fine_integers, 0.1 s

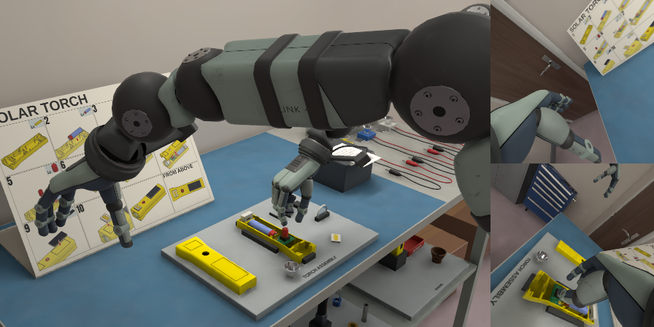R 492 -192 81, -4 12 -99, 60 80 7, 10, tips 13 24 105, 13 56 105, 6 36 62, -8 33 55. L 632 202 243, 0 0 -100, -100 0 0, 81, tips 13 10 103, 18 -89 104, 3 -89 105, -11 -90 102. Base. Camera 258 658 602, 33 -84 -43, -93 -38 3
49151,-19165,8146,-9648,-29023,-1489,958,1295,2402,10477,1293,5619,10545,558,3621,6229,-812,3350,5544,63234,20236,24266,22210,-22216,-27,8060,1260,1029,10332,1775,-8899,10427,337,-8948,10526,-1057,-9013,10209,0,0,0

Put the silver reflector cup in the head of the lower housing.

48478,-17969,7506,-8910,-28021,-3201,0,1395,3602,10177,1493,4419,10245,558,3622,6129,-812,3350,5444,63261,20227,24234,22214,-22218,-37,8060,1259,1028,10332,1776,-8899,10427,337,-8948,10526,-1057,-9013,10209,8,3,4
